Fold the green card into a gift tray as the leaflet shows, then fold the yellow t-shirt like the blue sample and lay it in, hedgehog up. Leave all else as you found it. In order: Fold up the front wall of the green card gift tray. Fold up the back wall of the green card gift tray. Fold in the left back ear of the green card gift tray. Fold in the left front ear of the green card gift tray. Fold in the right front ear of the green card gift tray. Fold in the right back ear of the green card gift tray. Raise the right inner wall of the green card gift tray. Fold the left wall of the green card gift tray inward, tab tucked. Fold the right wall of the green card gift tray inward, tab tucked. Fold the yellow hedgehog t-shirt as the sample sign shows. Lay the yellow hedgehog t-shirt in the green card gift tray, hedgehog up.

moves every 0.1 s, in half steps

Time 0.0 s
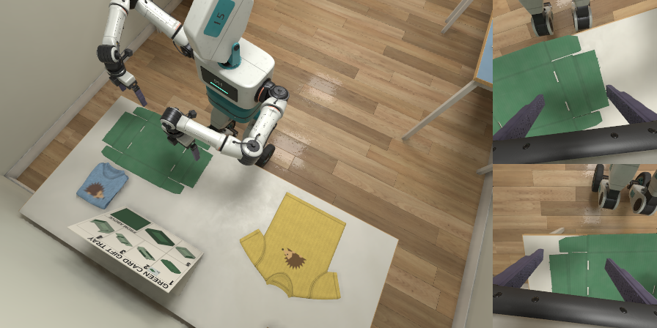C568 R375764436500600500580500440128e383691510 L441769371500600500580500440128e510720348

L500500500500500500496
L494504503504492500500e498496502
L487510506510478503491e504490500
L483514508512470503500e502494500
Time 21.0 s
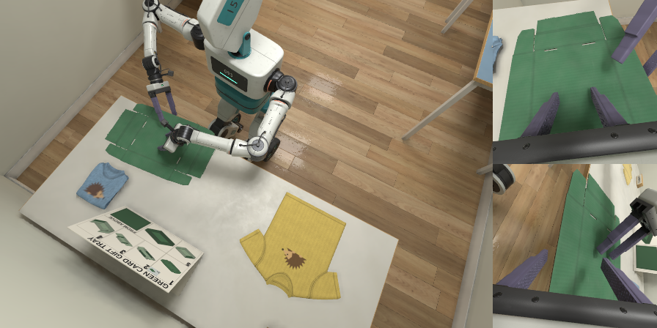C568 R409794425525564428472433431111e390738548 L406795392443578524539500592065e519742361

R491500477500500500503 L500516500
R492500483 L500514500
hold
hold
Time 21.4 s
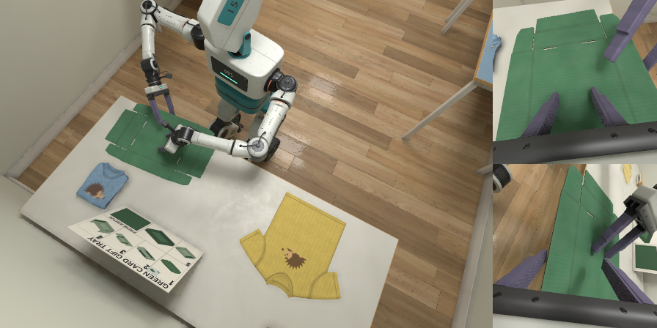C568 R408794422525564428472433431114e387738545 L406797392442578524538500592065e519743361

R500500500500500500497
hold
hold
R500500500500500500509
hold
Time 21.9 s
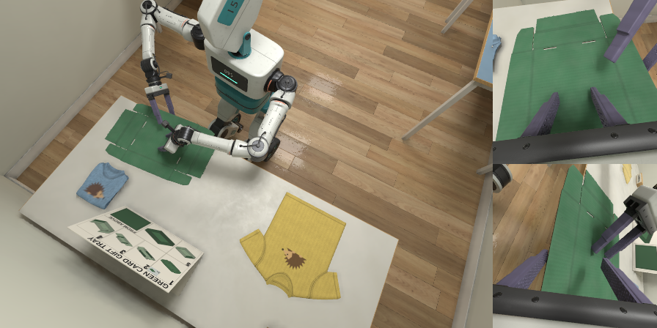C568 R408794422525564428472433431111e387738545 L406797392442578524538500592065e519744361

hold
hold
R498500500500500500497
hold
hold
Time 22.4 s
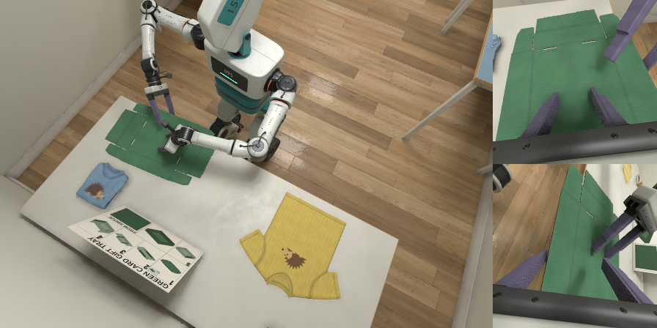C568 R408794422525564428472433431110e387738545 L406797392442578524538500592065e519744361

R500500500500500500496
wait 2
R500498500
R500492500
R500484498
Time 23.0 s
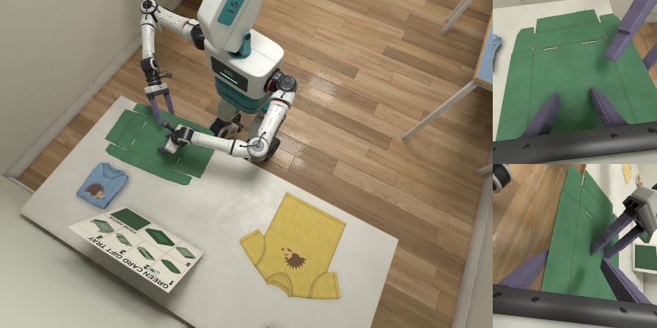C568 R408793422525564428472433431109e388738545 L406797392442578524538500592065e519744361

R498478498500500500504
R499476496
R499474494
R497472492
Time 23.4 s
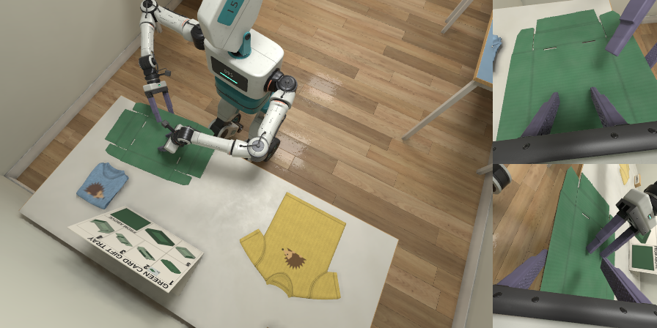C568 R408789422525565428472433431110e387738545 L406796392442578524538500592065e519743361

R495474489500502500503
R497484492
R499492494498500500500 L502512500498500498500
hold
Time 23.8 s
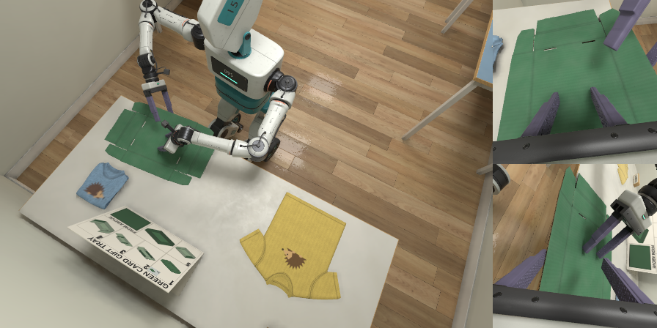C568 R407786421524565428472434431114e387738544 L406796391442578524538500592065e519743361

hold
hold
hold
R497486492
R496476487
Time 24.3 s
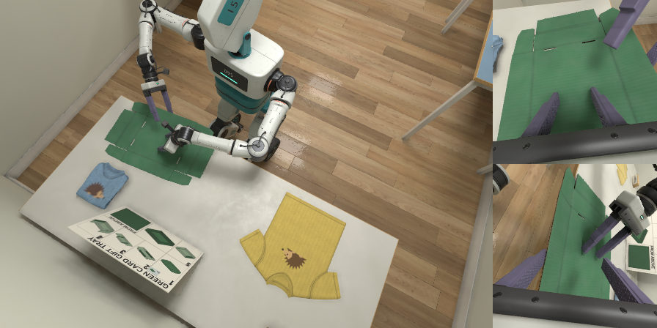C568 R407784420525565428472434430114e387738544 L406796391442578524538500592065e519743361

R494472483
R494472481
R494476481
R494480483
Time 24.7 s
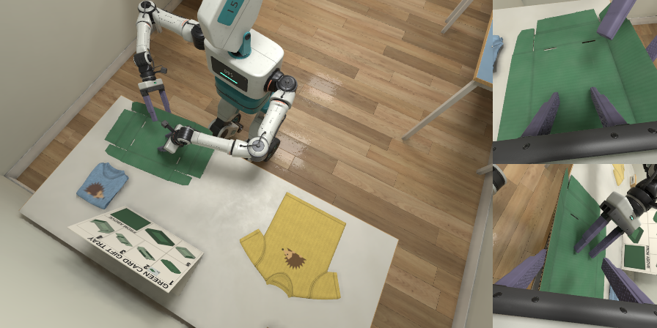C568 R406780417525565428472434430114e385737541 L406796391442578524538500592065e519743361

R494482481
R492482481 L502514502
R491482477 L501516504
R491486475
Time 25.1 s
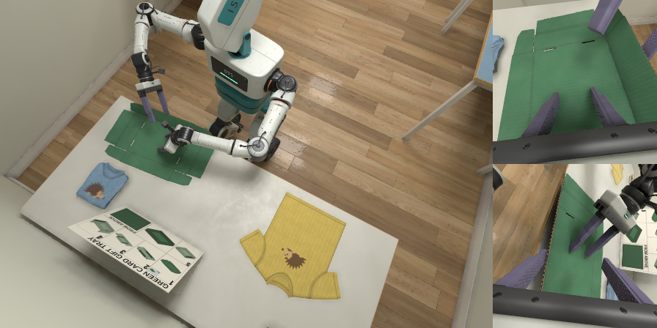C568 R404777414525566429472434430114e383737538 L406796391442578524538500593064e519743361

R491488473
R491490473e492492481 Le496504501
R491492473
R491494475
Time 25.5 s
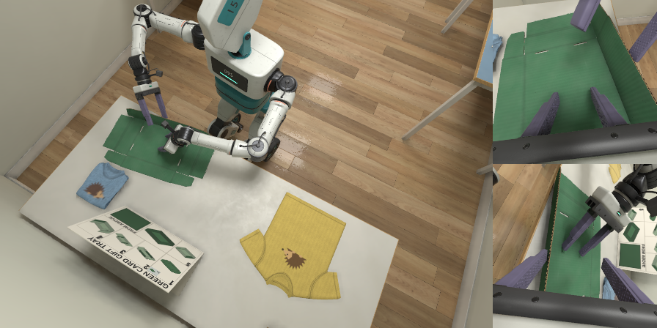C568 R403776409525565428472434430113e381736533 L406797391442578524538500593065e519744361

R491498479 L501510504
R491500479
hold
R497502492
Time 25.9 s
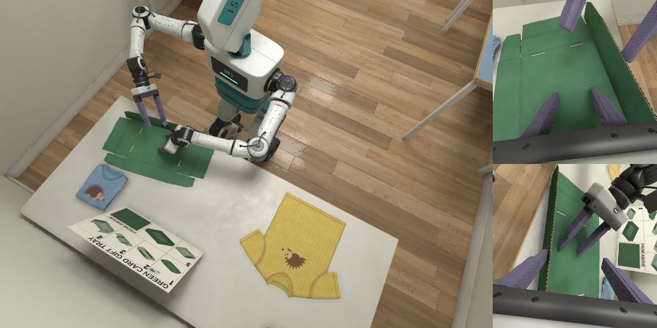C568 R402776407525565428472434430113e380736530 L406797391442578524538500593065e519744361

R499502496498500502497
R499502496498500502509
hold
hold
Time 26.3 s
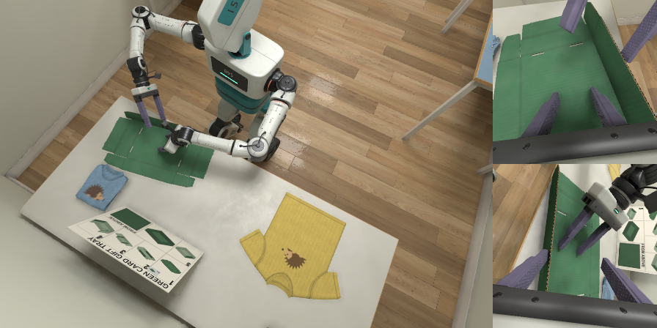C568 R402776407525566429472434430113e380736530 L406797391442578524538500593065e519744361

R499502494496502500497
R499502496
R499502496498500500500
hold
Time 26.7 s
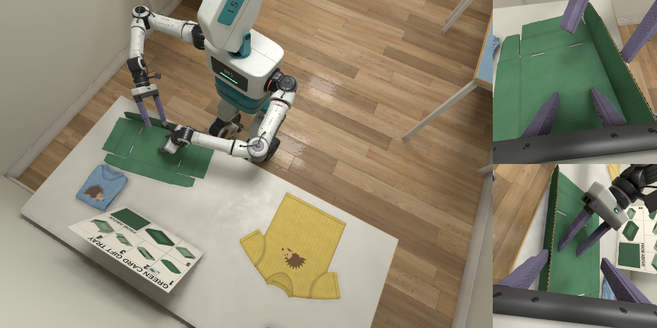C568 R402776407525565428472434430109e380736530 L406797391442578524538500593065e519744361

hold
hold
R501504508
R505508521
R507514527498500500504
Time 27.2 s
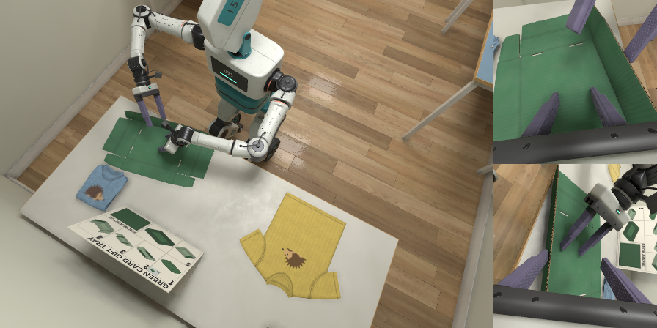C568 R402777409525565428472434430109e381736532 L406797391442578524538500593065e519744361

R507514527 L503506504
R506510519 L508494503
R503506508500500502497 L512480500
R504508502505504507497 L511468495
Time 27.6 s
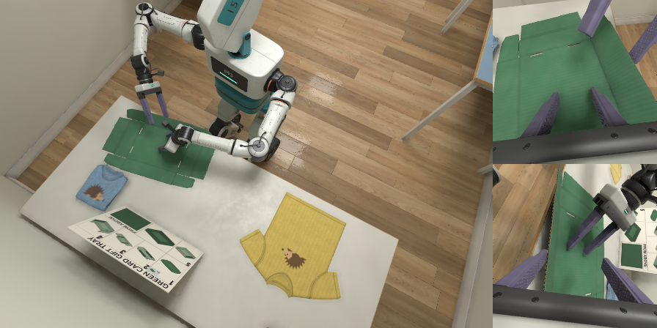C568 R403779413524565428472433431113e383737537 L407795392443578524538500592065e520742360

R507512505509506509500 L515464494
R509514507511508511497 L532458486498500498500
R507514507512508514500 L552454474497502496500
R507512505512508514500 L563452468494502497500
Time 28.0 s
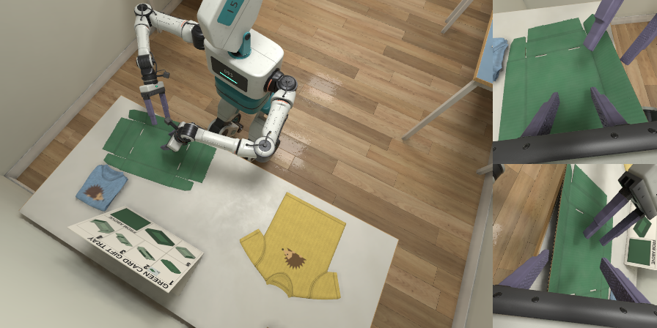C568 R405782414515572432474436427104e382736534 L414786388444579522538501592065e526738358

R507512505510508513497 L563454468494502497500
R509512507510508513500 L563454468495502495500
R507512507511508511497 L563452468497502494500
R507512505511508511500 L563452468497502496500e551470494
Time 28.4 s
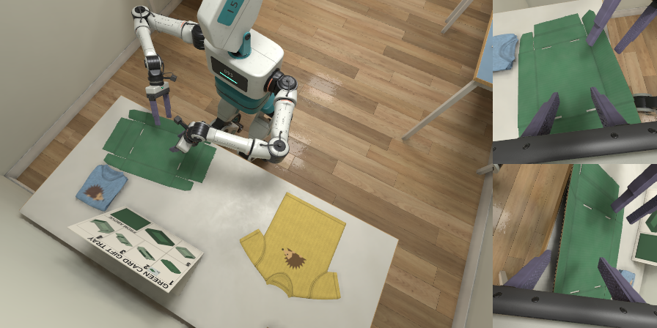C568 R407784416503578437475440424098e380735529 L428775381446582520539504592065e538732355

R507512507512506514497 L561452467495502495500
R509510507512506514500 L563454468495502495500
R509510507511508511497 L563454468495500495500
R507512507510508513500 L563452468495500495500
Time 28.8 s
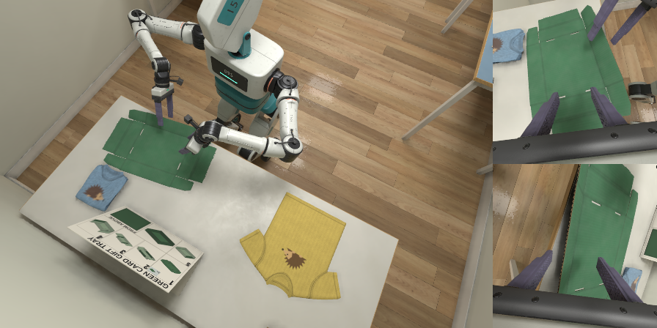C568 R409787417492583444477444420092e378734521 L442765374448584517540507591065e549727355

R505510507510508513497e491484457 L561452467495502495500
R503506504 L563454468497502494500
R502502502504502502497 L558456469497502496500
L534474482
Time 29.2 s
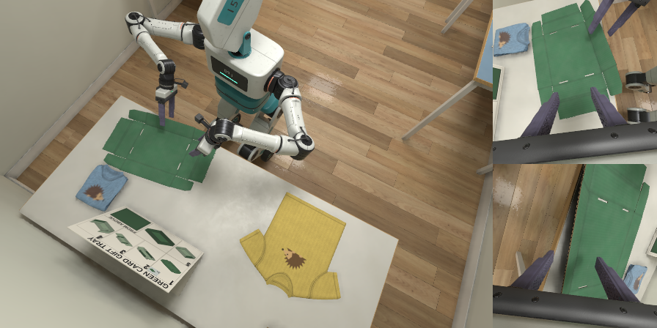C568 R409788418485585449477447419086e377731514 L455754367451586514542509591065e559723356

R500500498500500500497 L511492493
L500500500
R500500500500500500497
hold
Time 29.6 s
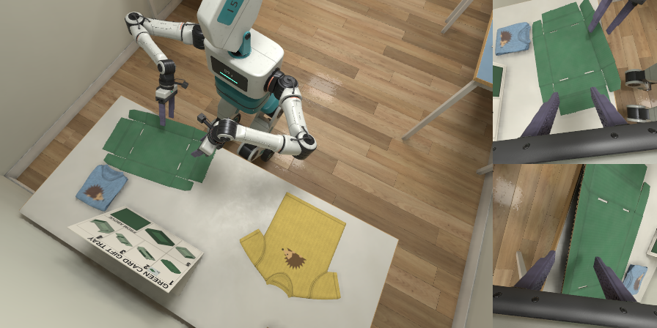C568 R409788418485585449477447418080e377731514 L457753366451586514542509590065e560723356

R500500500500500500497
hold
R500500500500500500497
hold
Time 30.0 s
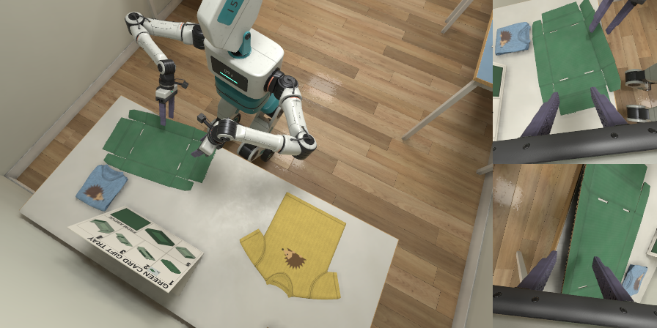C568 R409788418485585449477447418074e377731514 L457753366451586514542509590065e560723356

R500500500500500500497
hold
R500500500500500500497
hold
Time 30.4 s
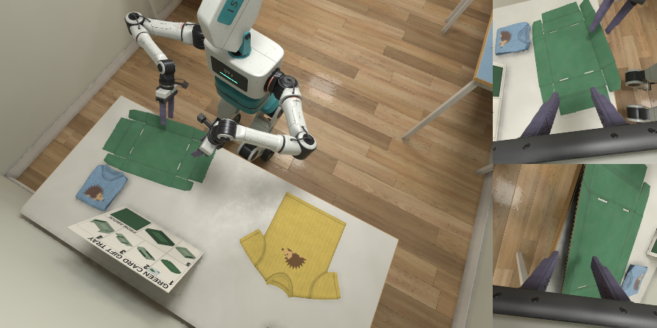C568 R409788418485585449477447418068e377731514 L457753366451586514542509590065e560723356

R500500500500500500497
hold
R500500500500500500497
hold
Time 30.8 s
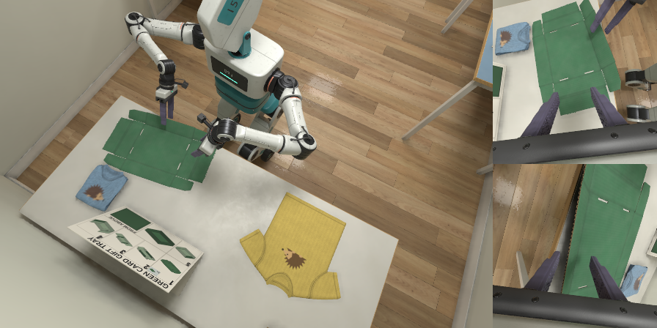C568 R409788418485585449477447418062e377731514 L457753366451586514542509590065e560723356

R500500500500500500497
hold
R500500500500500500497
hold
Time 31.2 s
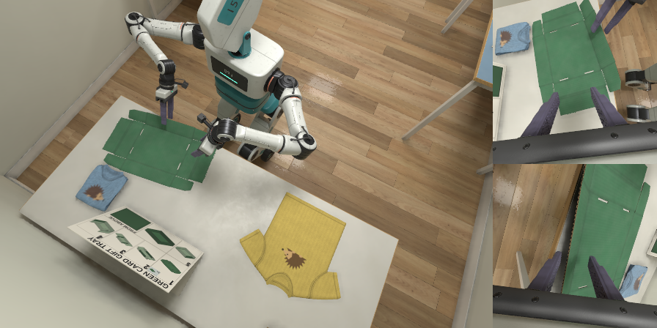C568 R409788418485585449477447418056e377731514 L457753366451586514542509590065e560723356

R500500500500500500497
hold
R502504498500500500492
R505512493498502500500
